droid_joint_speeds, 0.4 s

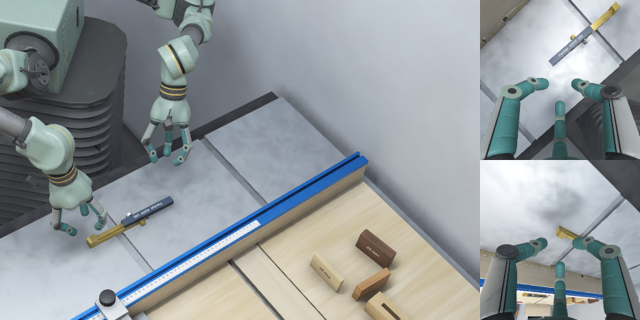R joints 27 138 -49 137 -81 44 133, 245 -484 87, 28 -2 -96, 67 72 18, 46, tips 0 -31 147, 27 16 147, -27 16 147. L joints 90 -14 -73 84 -128 98 -80, 389 -273 101, 4 -43 -90, -85 -49 20, 42, tips 0 29 146, 25 -15 146, -25 -14 146. Torso joints 257. Camera 487 -1481 1540, 4 65 -76, 99 10 14

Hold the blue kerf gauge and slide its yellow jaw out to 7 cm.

[0.13, -0.04, 0.05, 0.00, -0.07, 0.20, -0.01, 0.67, 0.000, 0.000, 0.000, 0.000, 0.000, 0.000, 0.000, 0.000, 0.000, 0.00, 0.00, 0.00, 0.00, 0.00, 0.00, -0.01, 0.70, 0.000, 0.000, 0.000, 0.000, 0.000, 0.000, 0.000, 0.000, 0.000, -0.001]
